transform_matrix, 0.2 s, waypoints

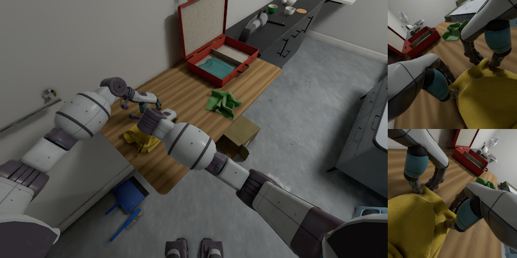R 587 136 26, 3 6 -100, 89 -45 0, 22, tips 21 35 153, 30 78 155, 6 77 155. L 678 226 28, -6 -3 -100, -55 84 1, 20, tips 22 -37 154, 30 -78 155, 6 -78 155. Base. Head 0 56. Camera 111 0 727, 56 0 -83, 0 -100 0
right matrix: 0.448 0.894 0.026 0.587 0.891 -0.449 0.061 0.136 0.066 -0.004 -0.998 0.026; gripper: 0.022; thumb: 0.021 0.035 0.153; index: 0.030 0.078 0.155; middle: 0.006 0.077 0.155
left matrix: -0.833 -0.549 -0.065 0.678 -0.549 0.836 -0.032 0.226 0.072 0.009 -0.997 0.028; gripper: 0.020; thumb: 0.022 -0.037 0.154; index: 0.030 -0.078 0.155; middle: 0.006 -0.078 0.155
base: 0.000 0.000 0.000
head: 0.001 0.980

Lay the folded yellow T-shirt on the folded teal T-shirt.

right matrix: 0.449 0.893 0.028 0.591 0.891 -0.450 0.061 0.133 0.067 -0.003 -0.998 0.026; gripper: 0.013; thumb: 0.021 0.040 0.153; index: 0.030 0.073 0.155; middle: 0.006 0.072 0.155
left matrix: -0.834 -0.549 -0.063 0.680 -0.548 0.836 -0.036 0.222 0.072 0.005 -0.997 0.027; gripper: 0.009; thumb: 0.022 -0.044 0.153; index: 0.030 -0.072 0.154; middle: 0.006 -0.072 0.154
